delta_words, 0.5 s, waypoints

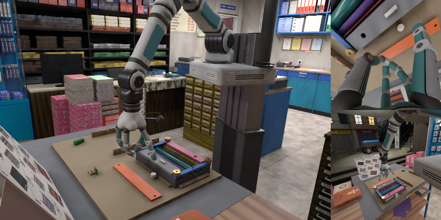R -110 380 797, 0 100 0, -79 0 -62, 14, tips 0 -15 146, 92 -30 144, 9 12 147, -9 12 146, -97 -32 142. Base. Camera 485, 1 27 96, 100 -2 0

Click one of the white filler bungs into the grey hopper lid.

R right 56 down 7 away 61 tipaway 0 close 14t500510495i497501501m495492495r506492495l506502503
